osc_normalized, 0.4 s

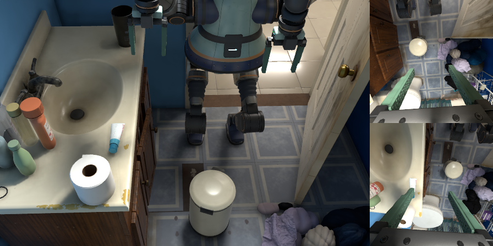R 454 -322 1037, 6 -5 -100, 1 100 -5, 80. L 496 79 994, 0 0 -100, 0 100 0, 80. Camera 1294 -235 1658, -66 2 -75, 3 100 0

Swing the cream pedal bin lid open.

[0.007, 0.280, -0.410, -0.200, -0.392, -0.039, -1.00, 0.000, 0.000, 0.000, 0.000, 0.000, 0.000, -1.00]
